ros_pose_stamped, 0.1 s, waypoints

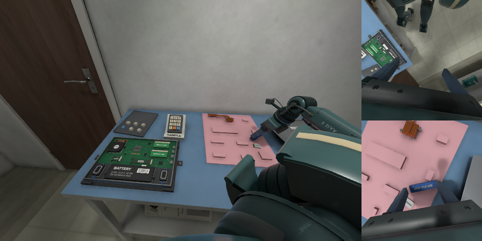R 215 -647 41, 41 -5 -91, -14 -99 -1, 73. L 316 157 399, 0 0 -100, 0 100 0, 110. Base. Head -40 36. Camera 97 -56 449, 62 -52 -58, -64 -77 0
right_pose: {position: {x: 0.2152, y: -0.6469, z: 0.0407}, orientation: {x: 0.976, y: -0.067, z: 0.209, w: 0.011}}
right_gripper: {position: 0.0727}
left_pose: {position: {x: 0.3160, y: 0.1572, z: 0.3992}, orientation: {x: 0.000, y: 1.000, z: 0.000, w: 0.000}}
left_gripper: {position: 0.1100}
base: {forward: 0.0000, left: 0.0000, turn_left: 0.000}
head: {pan: -0.697, tilt: 0.620}

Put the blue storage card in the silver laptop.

right_gripper: {position: 0.0876}
left_pose: {position: {x: 0.3156, y: 0.1573, z: 0.3996}, orientation: {x: 0.000, y: 1.000, z: 0.000, w: 0.000}}
base: {forward: 0.0001, left: 0.0002, turn_left: 0.000}
head: {pan: -0.691, tilt: 0.618}
